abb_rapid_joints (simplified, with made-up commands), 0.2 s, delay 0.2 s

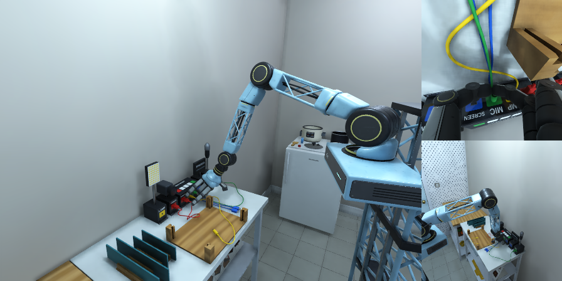R joints 35 67 17 104 -15 -16 -86, 768 -196 32, 52 7 -85, 28 93 25, 0, tips 0 -11 158, 30 103 173, 0 8 160, -30 94 176. Torso joints 757. Camera 382 921 710, 27 -92 -28, -96 -29 1
MoveAbsJ [34.8,66.8,16.8,103.7,-14.6,-15.6,-86.1], v10, fine, tool0;
g_MoveTo 0.0;
Set_thumb [0.0,-11.0,157.9];
Set_index [30.3,103.2,173.3];
Set_middle [0.0,7.8,160.2];
Set_ring [-30.3,94.4,176.3];
Set_torso [757.0];

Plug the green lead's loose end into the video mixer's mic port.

MoveAbsJ [34.9,66.5,17.2,104.1,-12.6,-16.0,-87.7], v20, fine, tool0;
Set_thumb [0.0,-17.1,156.9];
Set_index [30.3,118.1,162.3];
Set_middle [0.0,12.7,158.3];
Set_ring [-30.3,115.9,163.1];
Set_torso [756.2];
